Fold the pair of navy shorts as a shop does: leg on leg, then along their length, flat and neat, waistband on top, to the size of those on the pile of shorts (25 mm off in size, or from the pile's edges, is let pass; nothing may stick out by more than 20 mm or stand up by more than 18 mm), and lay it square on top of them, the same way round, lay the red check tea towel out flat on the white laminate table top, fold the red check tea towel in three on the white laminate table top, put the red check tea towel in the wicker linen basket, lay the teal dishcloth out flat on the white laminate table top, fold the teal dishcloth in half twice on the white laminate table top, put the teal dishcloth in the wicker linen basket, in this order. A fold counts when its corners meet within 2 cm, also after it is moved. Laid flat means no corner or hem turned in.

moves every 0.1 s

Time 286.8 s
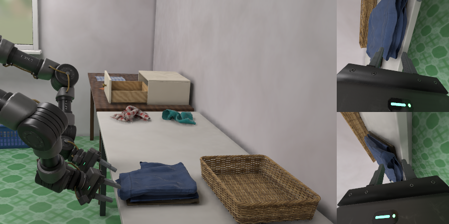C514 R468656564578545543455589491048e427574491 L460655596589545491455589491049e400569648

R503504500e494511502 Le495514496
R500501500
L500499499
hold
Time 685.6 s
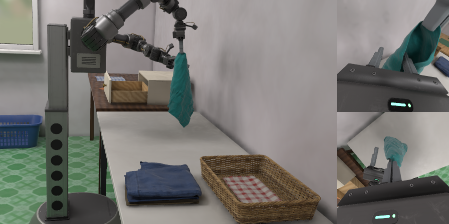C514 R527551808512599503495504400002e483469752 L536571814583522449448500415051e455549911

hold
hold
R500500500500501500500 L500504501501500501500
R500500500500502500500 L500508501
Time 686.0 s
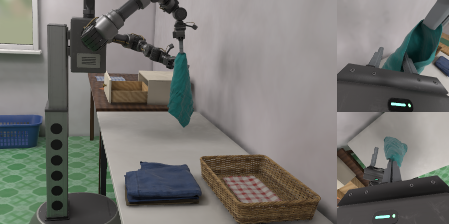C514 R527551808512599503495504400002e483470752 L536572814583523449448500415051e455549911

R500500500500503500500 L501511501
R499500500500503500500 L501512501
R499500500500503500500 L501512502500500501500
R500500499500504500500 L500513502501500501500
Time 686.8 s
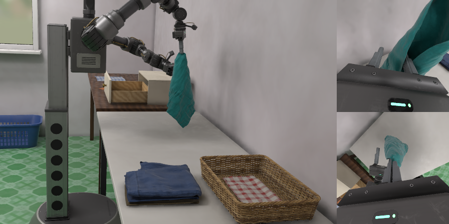C514 R527551808512599503483505401002e483470751 L536584816583526450448500415051e453555911

R499499500500505500500 L499515504501500502500
R499500500500504500500 L499516503
R500500500501504500500 L499516503501500502500e499503500
R500500499501505500500 L498516503501500502500e499502500
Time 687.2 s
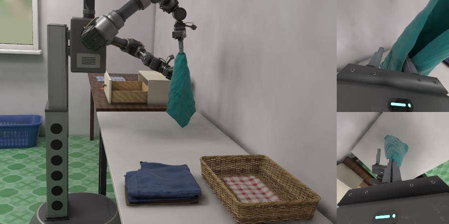C514 R527551808512599503477506403002e484471752 L536591818582529450448500415051e453558910

R500500499501505500500 L499515504501500502500
R500500500500505500500 L498516504
R500500500500504500500 L498516504501500501500
R499500500501504500500 L498515504501500501500
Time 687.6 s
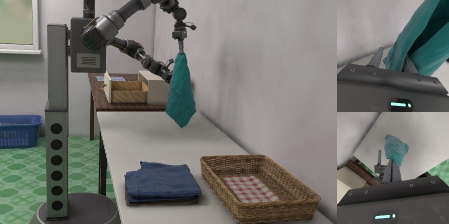C514 R527551808512599502470506405002e484471752 L535598819581531450448500415051e451560911

R500499500501504500500 L498513504501500501500
R500499499500504501500 L498513502501500502500
R500500499500504501500 L498513502
R500500500501503500500 L498512502
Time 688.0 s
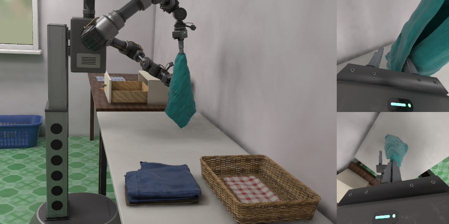C514 R527551808512599502465506407002e484471752 L535603821580533451448500415051e450563911

R500499501501503500500 L498510503501500501500
R500499500500503500500 L498509502
L499505501
L499502500
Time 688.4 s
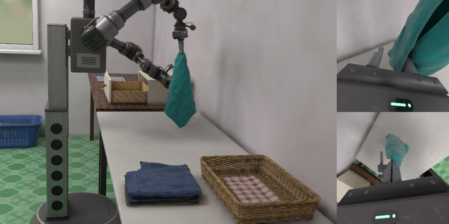C514 R527551808512599502462507408002e485471752 L534606821580534451448500415051e449564911

hold
hold
hold
hold
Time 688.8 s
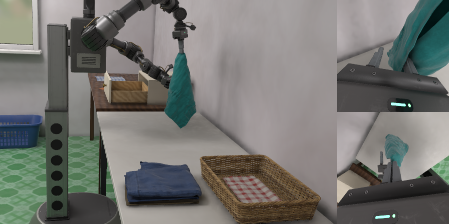C514 R527551808512599502462507408002e485471752 L534606821580534451448500415051e449564911

hold
hold
L499503501500500500497
L497507502500500500496
L495510503
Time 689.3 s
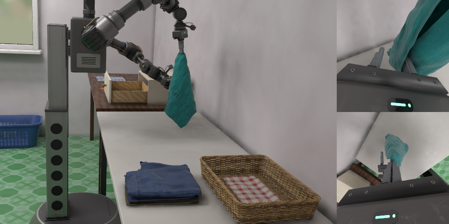C514 R527551808512599502462507408002e485471752 L534607822580534451448500415047e449565911

L495511503
L495513503
L495512503500500500497
L496510503
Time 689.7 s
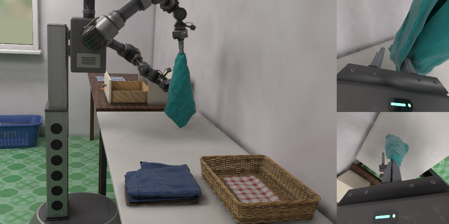C514 R527551808512599502462507408002e485471752 L531613823580534451448500415044e447568911

L496509503
hold
hold
hold
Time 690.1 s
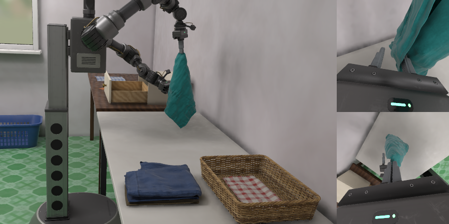C514 R527551808512599502462507408002e485471752 L530615824580534451448500415044e445570911

hold
hold
hold
L500500499
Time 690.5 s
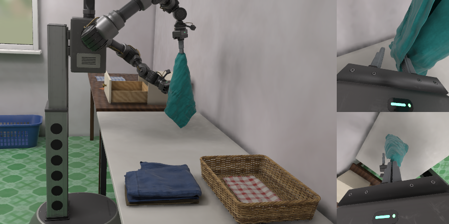C514 R527551808512599502462507408002e485471752 L531615824580534451448500415044e445570911

hold
hold
hold
hold
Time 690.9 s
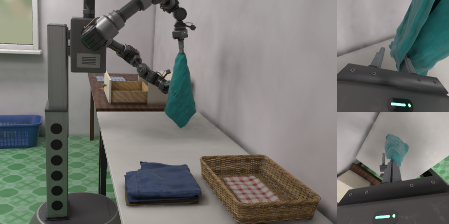C514 R527551808512599502462507408002e485471752 L531615824580534451448500415044e445570911

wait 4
L498501501500500500496
L495502502
L493503501500500500495
R499500500 L493503500500500500495
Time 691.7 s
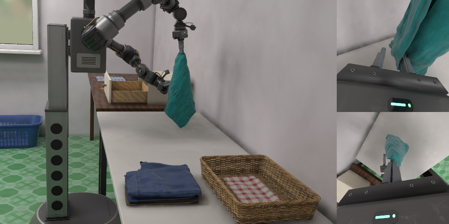C514 R527551808512599502462507408002e485471752 L528616824580534451448500415035e444570912

L495502498
L496500496500500500495e502499499
L497500495
L498500495500500500495
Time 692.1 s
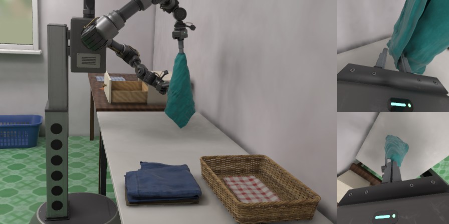C514 R527551808512599502462507408002e485471752 L527616823580534451448500415030e444571912

L498500496
L498499497500500500495
L498500497
L498500497500500500495
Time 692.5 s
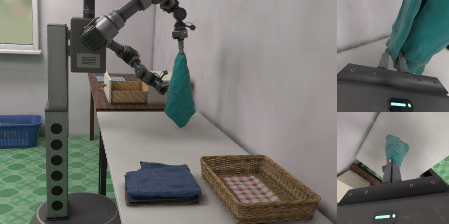C514 R527551808512599502462507408002e485471752 L526617822580534451448500415015e445571911

hold
L500499500500500500495
hold
L500500500500500500497
